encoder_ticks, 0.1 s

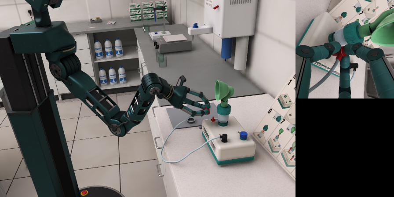R joints 22 42 108 48 -110 54, 666 -108 156, 91 -6 -40, 16 -86 48, 10, tips 0 -17 152, 6 3 151, -13 8 152. Torso joints 579. Base. Camera 575 -1030 682, -13 88 -46, 99 11 -7
2298,2527,3275,2595,791,2658,10,0,-17,152,6,3,151,-13,8,152,579,0,0,2048

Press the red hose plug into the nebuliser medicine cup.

2331,2579,3180,2653,775,2602,0,0,-3,145,-11,-6,139,5,-3,140,579,0,0,2048
